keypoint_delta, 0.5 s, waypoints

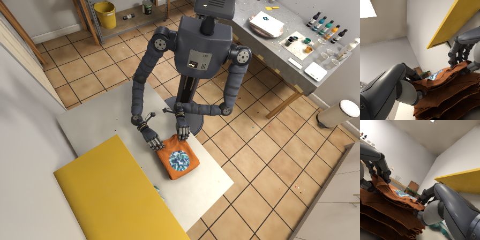R 13 951 299, 58 56 -60, 32 -83 -46, 13, tips 16 33 124, 22 62 126, 5 62 125, -13 60 122, -29 63 110. L 125 956 353, 0 52 -85, -20 84 51, 13, tips 15 -33 124, 21 -61 126, 5 -61 126, -13 -64 123, -28 -62 110. Base. Camera 1040, 12 89 45, 99 -13 0

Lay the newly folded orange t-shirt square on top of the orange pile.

R500496500497508504503493496t499495500i500504500m499504500r500505500l501504499 L500496500498507505501493496t501501499i500495500m500496499r501502499l500497500 B500500500
